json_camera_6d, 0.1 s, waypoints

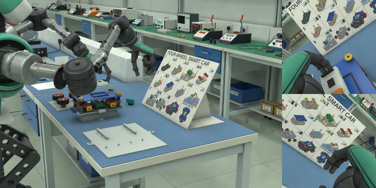R 8 -89 1595, 2 96 27, 89 -13 43, 32, tips 15 23 124, 24 70 125, 6 70 126, -10 40 66, -22 39 59. L -189 -58 1792, 7 97 25, -89 17 -43, 59, tips 15 -10 125, 24 -84 126, 6 -84 125, -10 -43 56, -22 -42 51. Base. Camera 583, -1 -96 -27
{"right": {"position": [0.008, -0.089, 1.595], "rotation": [-0.447, -0.230, 0.865, 0.895, -0.135, 0.426], "gripper": 0.032, "thumb": [0.015, 0.023, 0.124], "index": [0.024, 0.070, 0.125], "middle": [0.006, 0.070, 0.126], "ring": [-0.010, 0.040, 0.066], "little": [-0.022, 0.039, 0.059]}, "left": {"position": [-0.189, -0.058, 1.792], "rotation": [0.454, 0.193, -0.870, -0.889, 0.170, -0.426], "gripper": 0.059, "thumb": [0.015, -0.010, 0.125], "index": [0.024, -0.084, 0.126], "middle": [0.006, -0.084, 0.125], "ring": [-0.010, -0.043, 0.056], "little": [-0.022, -0.042, 0.051]}, "base": [0.000, 0.000, 0.000]}

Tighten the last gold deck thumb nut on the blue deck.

{"right": {"position": [0.007, -0.089, 1.595], "rotation": [-0.439, -0.237, 0.867, 0.898, -0.127, 0.420], "gripper": 0.032, "thumb": [0.015, 0.024, 0.124], "index": [0.024, 0.070, 0.125], "middle": [0.006, 0.070, 0.125], "ring": [-0.010, 0.040, 0.065], "little": [-0.021, 0.039, 0.059]}, "left": {"position": [-0.186, -0.037, 1.783], "rotation": [0.453, 0.184, -0.872, -0.889, 0.170, -0.425], "gripper": 0.045, "thumb": [0.015, -0.028, 0.123], "index": [0.023, -0.077, 0.125], "middle": [0.006, -0.075, 0.123], "ring": [-0.011, -0.042, 0.056], "little": [-0.021, -0.041, 0.051]}, "base": [0.000, 0.001, 0.000]}
